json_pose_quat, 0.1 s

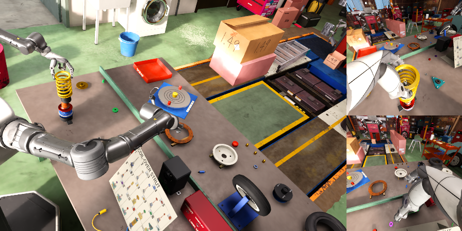R 527 -631 1238, 40 29 -87, 52 -85 -4, 104, tips 9 -10 133, 25 112 135, 7 113 135, -11 113 131. L 564 63 1138, -29 -41 -87, -81 59 -1, 68, tips 12 -9 134, 26 -98 135, 7 -89 135, -11 -47 60. Base. Camera -357 -916 2171, 70 21 -68, 46 -86 21
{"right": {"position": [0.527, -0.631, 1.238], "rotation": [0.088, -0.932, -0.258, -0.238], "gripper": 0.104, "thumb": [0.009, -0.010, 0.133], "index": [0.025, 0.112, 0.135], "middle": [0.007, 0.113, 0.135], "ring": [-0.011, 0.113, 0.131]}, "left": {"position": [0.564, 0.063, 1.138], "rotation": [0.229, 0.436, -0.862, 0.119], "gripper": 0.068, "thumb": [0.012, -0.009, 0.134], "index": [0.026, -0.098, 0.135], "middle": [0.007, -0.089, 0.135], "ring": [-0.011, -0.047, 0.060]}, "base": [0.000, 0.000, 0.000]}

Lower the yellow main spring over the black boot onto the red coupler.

{"left": {"position": [0.564, 0.063, 1.110], "rotation": [0.228, 0.436, -0.862, 0.121], "gripper": 0.054, "thumb": [0.011, -0.045, 0.128], "index": [0.023, -0.074, 0.134], "middle": [0.007, -0.077, 0.132]}}
